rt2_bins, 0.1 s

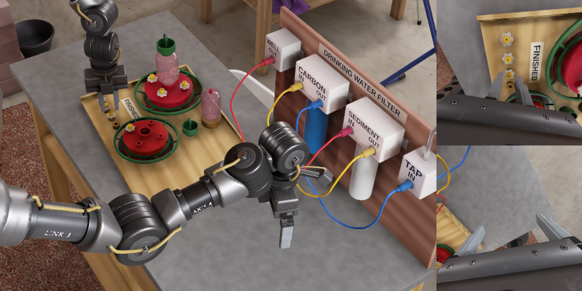R 646 -89 239, 0 0 -100, 0 -100 0, 110. L 335 533 61, 0 0 -100, 100 -1 0, 26. Camera 354 -1004 1388, 13 70 -70, 98 -18 0

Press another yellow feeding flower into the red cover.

0 128 128 128 128 128 128 0 128 128 128 128 128 128 194
